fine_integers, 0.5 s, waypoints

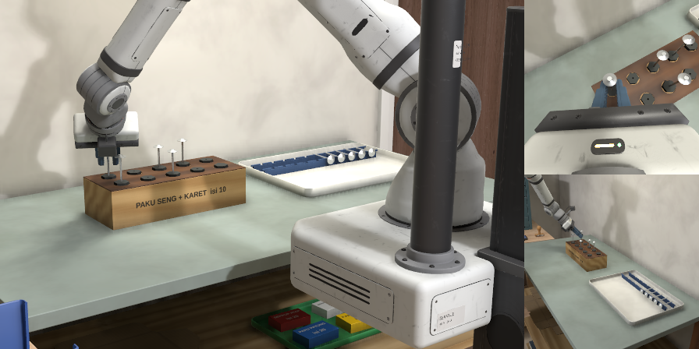R 638 257 113, 64 -31 -70, -44 -90 0, 15. Base. Camera -813 948 506, 78 -56 -26, -58 -81 0
63802,25670,11313,26757,-6209,11200,1525,0,0,0

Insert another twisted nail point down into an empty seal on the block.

62485,26318,12851,26774,-6223,11181,25,32,-9,9
